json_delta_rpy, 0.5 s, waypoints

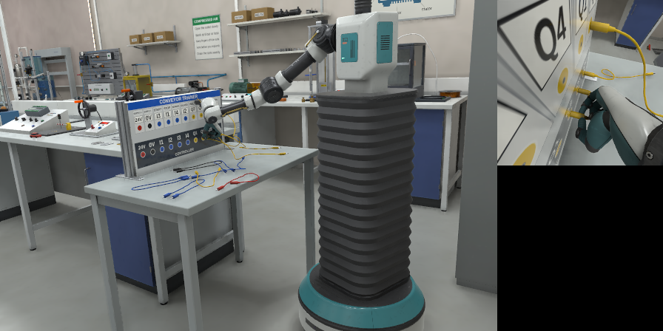R 349 -721 865, 33 -39 -86, -93 -29 -23, 0, tips 13 38 104, 18 57 108, 6 45 63, -10 43 56, -22 42 51. Base. Camera 1356 1169 1256, -54 -81 -25, -82 57 -6

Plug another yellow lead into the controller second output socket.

{"arm": {"position": {"x": -2.5, "y": 1.9, "z": -0.9}, "rotation": {"roll": -0.5, "pitch": -0.1, "yaw": 0.5}, "thumb": {"thumb_x": 8.3, "thumb_y": 24.1, "thumb_z": -16.9}, "index": {"index_x": 6.1, "index_y": -25.2, "index_z": -19.8}, "ring": {"ring_x": -0.1, "ring_y": 0.1, "ring_z": -0.4}, "little": {"little_x": -0.3, "little_y": -0.1, "little_z": 0.5}}, "base": {"forward": 0.2, "left": -0.5, "turn_left": 0.0}}
